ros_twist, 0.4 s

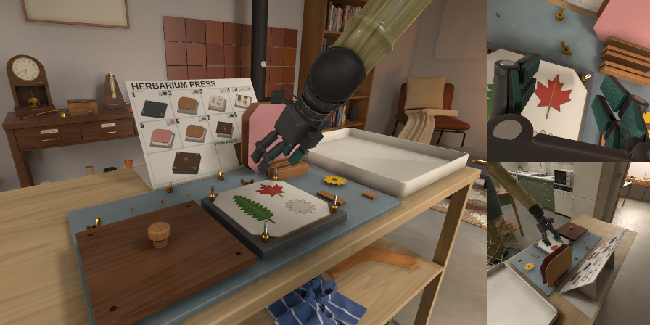R 879 -126 935, 58 -16 -80, -26 -97 1, 78. Base. Camera 554 380 1140, 60 -72 -34, -77 -64 1

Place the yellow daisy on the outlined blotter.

twist: {linear: {x: -0.071, y: -0.204, z: 0.002}, angular: {x: 0.00, y: -0.02, z: 0.00}}
gripper: {position: 0.078}
cmd_vel: {linear: {x: 0.000, y: 0.000}, angular: {z: 0.000}}
